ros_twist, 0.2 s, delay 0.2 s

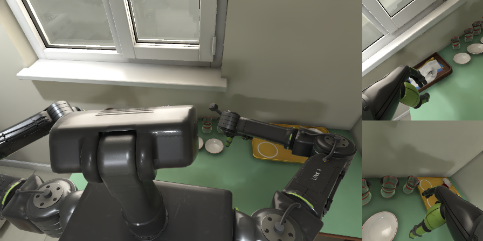R 523 -193 86, 8 6 -100, 71 -71 1, 96, tips 15 -8 124, 23 102 125, 6 103 126, -10 40 66, -22 39 60. L 409 318 180, 2 -12 -99, -100 5 -2, 21, tips 15 -29 124, 23 -65 126, 7 -65 125, -10 -40 66, -21 -39 60. Base. Camera -108 -97 819, 68 16 -71, 17 -98 -5

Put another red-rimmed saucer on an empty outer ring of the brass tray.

right_twist: {linear: {x: -0.004, y: 0.130, z: -0.035}, angular: {x: 0.00, y: 0.00, z: 0.00}}
right_gripper: {position: 0.096}
right_thumb: {thumb_x: 0.000, thumb_y: 0.000, thumb_z: 0.000}
right_index: {index_x: 0.000, index_y: 0.000, index_z: 0.000}
right_middle: {middle_x: 0.000, middle_y: 0.000, middle_z: 0.000}
right_ring: {ring_x: 0.000, ring_y: 0.000, ring_z: 0.000}
right_little: {little_x: 0.000, little_y: 0.000, little_z: 0.000}
left_twist: {linear: {x: 0.000, y: 0.000, z: 0.000}, angular: {x: 0.00, y: 0.00, z: 0.00}}
left_gripper: {position: 0.021}
left_thumb: {thumb_x: 0.000, thumb_y: 0.000, thumb_z: 0.000}
left_index: {index_x: 0.000, index_y: 0.000, index_z: 0.000}
left_middle: {middle_x: 0.000, middle_y: 0.000, middle_z: 0.000}
left_ring: {ring_x: 0.000, ring_y: 0.000, ring_z: 0.000}
left_little: {little_x: 0.000, little_y: 0.000, little_z: 0.000}
cmd_vel: {linear: {x: 0.000, y: 0.000}, angular: {z: 0.00}}
